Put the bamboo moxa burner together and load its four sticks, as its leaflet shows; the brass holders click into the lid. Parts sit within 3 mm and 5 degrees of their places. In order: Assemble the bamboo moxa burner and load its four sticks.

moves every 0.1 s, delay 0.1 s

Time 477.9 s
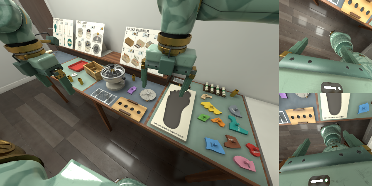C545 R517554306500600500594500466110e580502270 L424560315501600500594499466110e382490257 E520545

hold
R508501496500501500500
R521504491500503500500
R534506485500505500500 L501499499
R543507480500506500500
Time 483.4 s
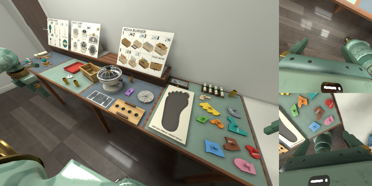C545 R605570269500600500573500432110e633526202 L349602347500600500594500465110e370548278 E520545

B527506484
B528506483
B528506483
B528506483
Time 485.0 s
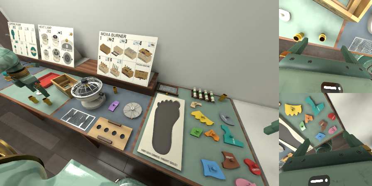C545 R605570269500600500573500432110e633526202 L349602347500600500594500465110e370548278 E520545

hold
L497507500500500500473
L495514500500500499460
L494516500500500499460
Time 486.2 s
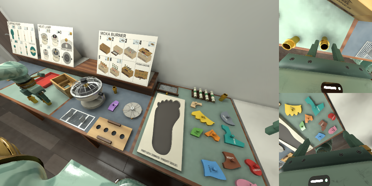C545 R605569268500600500573500432110e632526202 L345617346500600499594499465044e374536285 E520545

hold
hold
L500499499500500500460
L500499499500500500460
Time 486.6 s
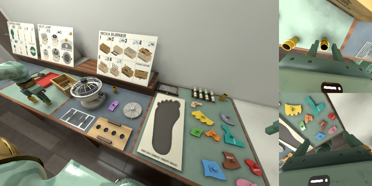C545 R605569268500600500573500432110e632526202 L345617347501600500594499465044e374536286 E520545

L500500500500500500468
L500500500
hold
hold
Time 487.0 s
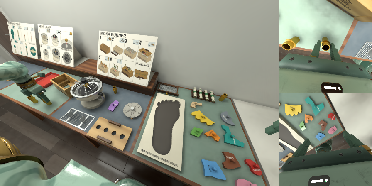C545 R605569268500600500573500432110e632526202 L345617347500600500594499465031e374536286 E520545

L500500500500500500510
L500500500500500500507
hold
hold
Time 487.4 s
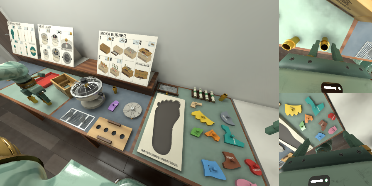C545 R605569268500600500573500432110e632526202 L345617347501600499594499465038e374536286 E520545

L499498500
L499497500
L499497501501500501500
L499498500
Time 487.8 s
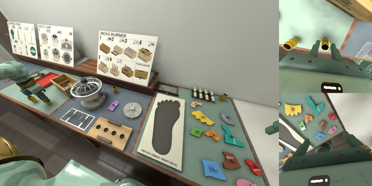C545 R605569268500600500573500432110e632526202 L345616347501600500594499465038e374535286 E520545

L500499500500500500500
hold
hold
hold
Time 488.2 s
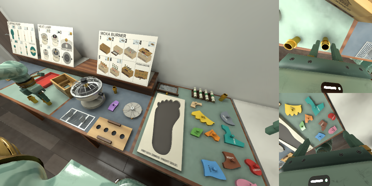C545 R605569268500600500573500432110e632526202 L345616347500600500594500465038e374535286 E520545

L499499499500500500462
hold
hold
hold
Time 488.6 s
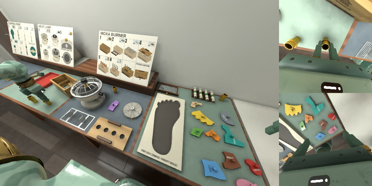C545 R605569268500600500573500432110e632526202 L345616347500600500594500465023e374535286 E520545

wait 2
L503493497e492512486
L508487496e487533475
L512487496501500500500e492550475
L520493492501500501500e496548477
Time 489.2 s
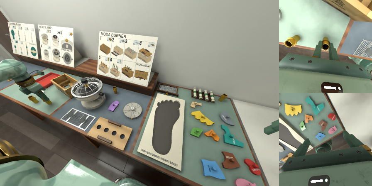C545 R605570269500600500573500432110e633527203 L348614346501600500594499465023e371543281 E520545

L530497487
L536499481
L541499478
L538501481
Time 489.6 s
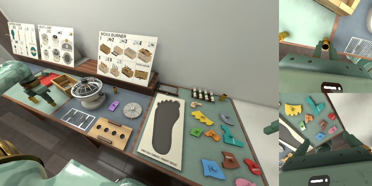C545 R605570269500600500573500432110e633527202 L361613340499600501594501465023e369560270 E520545

L528504486
L517507492
L508510496
L502508498
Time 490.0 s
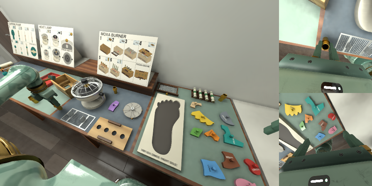C545 R605570269500600500573500432110e633527202 L372615335500600500594500465023e369564264 E520545

hold
hold
hold
L500500500500500500515
hold
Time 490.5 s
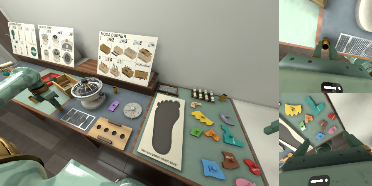C545 R605570269500600500573500432110e633527202 L372617335500600500594500465023e369565263 E520545

hold
hold
L500492500
L501480499
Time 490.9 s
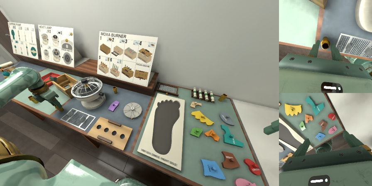C545 R605570269500600500573500432110e633527202 L372617335500600500594500465038e369564264 E520545

L507469498
L519462496500502500500
L527458495500503500500
L530457495499503500500
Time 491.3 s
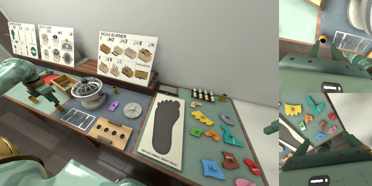C545 R605570269500600500573500432110e633527202 L376604335500600501593500464038e368560264 E520545

L534458495499504500500
L537462494499504500500
L541470494499503500500
L547478493499504500500
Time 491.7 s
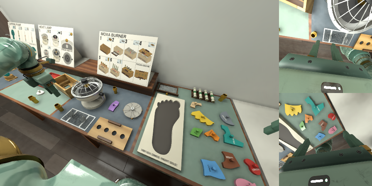C545 R605570269500600500573500432110e633527202 L390586333500600501591501459038e367551268 E520545

L550486492499504499500
L552493492499503499500
L553495492499503499500
L553492492500504499500
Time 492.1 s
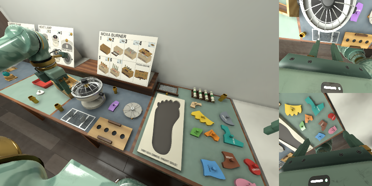C545 R605570269500600500573500432110e633527202 L411579331499600500589501454038e369543276 E520545

L552488492500504499500
L550485492499503499500
L543485494500503499500
L532488495500502499500e515483518
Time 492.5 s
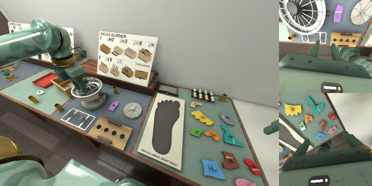C545 R605570269500600500573500432110e633527202 L434574328499600500587501450038e376530289 E520545

L520492496e511491512
Le504496504
hold
hold
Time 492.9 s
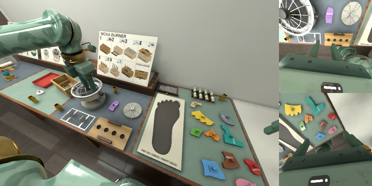C545 R605570269500600500573500432110e632527202 L444570327499600500586501448038e381525294 E520545

hold
hold
L500499500
L499499500
L497499501500498499500
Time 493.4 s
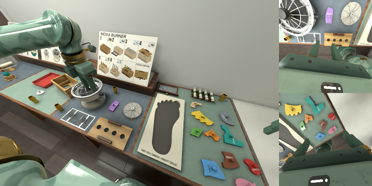C545 R605570269500600500573500432110e633527202 L444570327500600500586500448038e381525294 E520545

L496499501501497499500
L495498501501497499500e497499495
L494498501501496498500e495498492
L493498502501495498500e495499492
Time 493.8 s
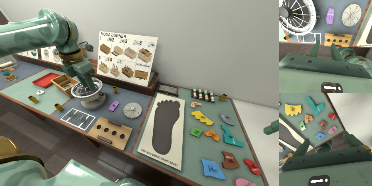C545 R605570269500600500573500432110e633527202 L442570328502600501588499452038e379525292 E520545

L493498502501494498500e494501492
L493498502501494497500e494504492
L493499502501494496500e493504490
L493499502501493496500e493504490
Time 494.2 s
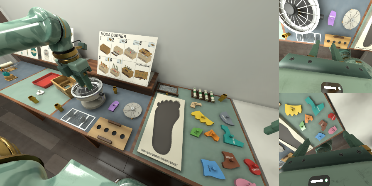C545 R605570269500600500573500432110e632527202 L439569329506600503592496460038e377526289 E520545

L494499502501493495500e493507490
L495500503501493494500e493508490
L496501503501493493500e493512490
L497501503500493493500e495511492
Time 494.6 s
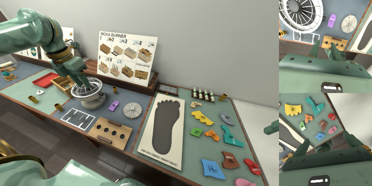C545 R605570269500600500573500432110e632527202 L436569330514599505595488470038e374529284 E520545

L500501503500493492500
L503501503500494492500
L506502503500495491500
L509502504500496491500
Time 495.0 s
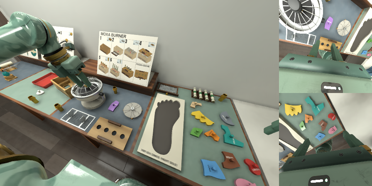C545 R605570269500600500573500432110e633527202 L437570332525596507595477479038e371535281 E520545

L513502504500497490500e499509499
L517501504500498490500e499503500
L520500505500499490500e501491501
L523498504500500490500
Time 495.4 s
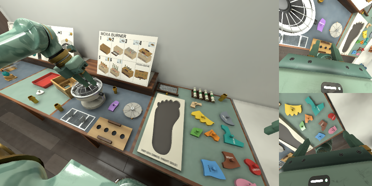C545 R605570269500600500573500432110e633527202 L443571334539592508591463483038e371538281 E520545

L526497504500501491500e507442497
L530495504500502491500e510451503
L530490506502501491500
L534490503502504493500
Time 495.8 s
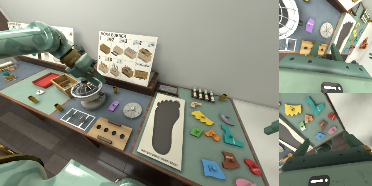C545 R605570269500600500573500432110e632526202 L455569336551586508585451482038e374522282 E520545

L535490500502505494500
L535488499502506495500
L535487498503506497500
L534487497504506498500
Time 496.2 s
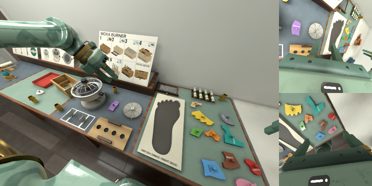C545 R605570269500600500573500432110e632526202 L471564337557582507580446473038e381511288 E520545

L532486496504506499500
L530486496505506501500
L527486496506505502500
L524487496506505503500
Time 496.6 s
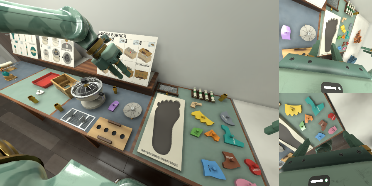C545 R605570269500600500573500432110e632526202 L485558336557582508578449463038e392501294 E520545

L521487497507504504500
L517488498507502505500
L513489500507501505500
L510489501508501505500
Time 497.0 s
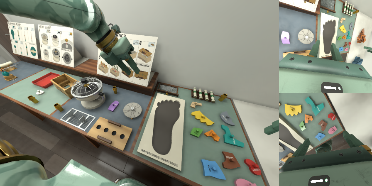C545 R605570269500600500573500432110e632526202 L494553335552585513579459454038e402492295 E520545

L506489503509500506500e516482493
L503489505508498506500e513484492
L500489506508497506500
L498489508509497506500
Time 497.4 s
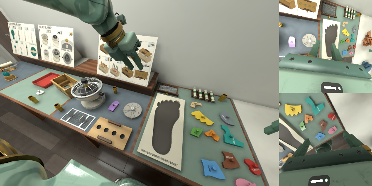C545 R605570269500600500573500432110e632526202 L496548337544587524583472451038e409485292 E520545

L496489508508497505500
L494488508507496504500
L492488509508495504500
L491488509508495505500
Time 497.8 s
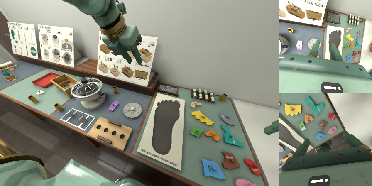C545 R605570269500600500573500432110e632526202 L494543341535586537587484453038e413479287 E520545

L491488508506496504500
L490488508506496503500
L490489508506496502500
L491491506504496502500
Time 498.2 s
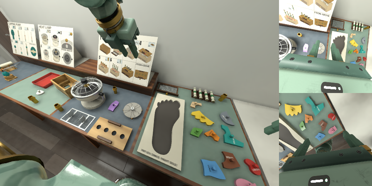C545 R605570269500600500573500432110e632526202 L490538344528584547591494458038e414476283 E520545

L493492505504497502500
L494493504503497502500
L495494503502498501500
L497496502502499500500
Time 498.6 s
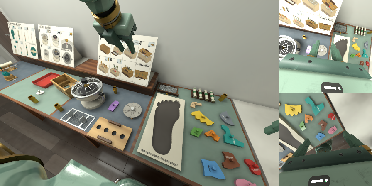C545 R605570269500600500573500432110e632527202 L487535347523582553593498462038e413475281 E520545

L498498501
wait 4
L500499499
L501500498
hold
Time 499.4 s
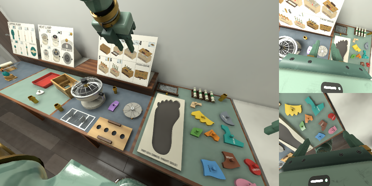C545 R605570269500600500573500432110e632527202 L486534347523581554593498463038e413475280 E520545

L501500499
hold
hold
L489507495496501502500e484515512
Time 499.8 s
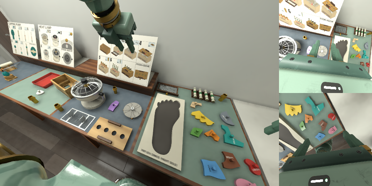C545 R605570269500600500573500432110e632527202 L487534347523581554593498463038e413475280 E520545

L477514491492502504500e470527519
L466521489489503505500e467529515
L460525485487504507500e469525507
L457528483485504508500e472523501
